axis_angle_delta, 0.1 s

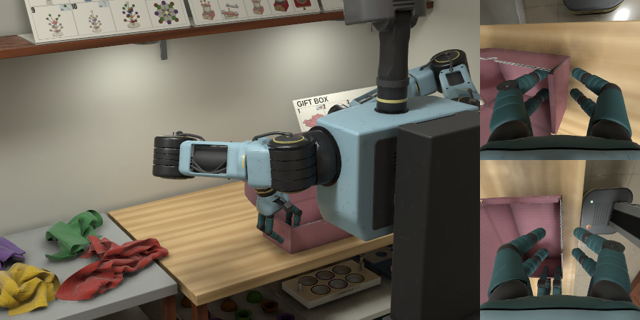R 386 -135 125, 6 0 -100, -100 4 -6, 40, tips 18 -28 131, 19 28 131, -19 28 131, -19 -28 131. L 420 20 57, 0 -35 -94, 1 94 -35, 34, tips 18 25 130, 19 -25 131, -19 -25 131, -19 25 130. Base. Camera -972 952 827, 82 -47 -32, -51 -86 -3

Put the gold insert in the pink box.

right position: 1.0 -4.4 0.0; rotation: 0.01 0.04 -1.00 16.8; gripper: 8.3; thumb: 0.0 -2.2 0.0; index: 0.0 2.2 0.0; middle: 0.0 2.2 0.0; ring: 0.0 -2.2 0.0
left position: 0.1 0.4 3.5; rotation: 0.07 0.28 0.96 0.5; gripper: 3.5; thumb: 0.0 0.1 0.1; index: 0.0 0.0 0.0; middle: 0.0 0.0 0.0; ring: 0.0 0.0 0.0
base: 0.0 0.0 0.0
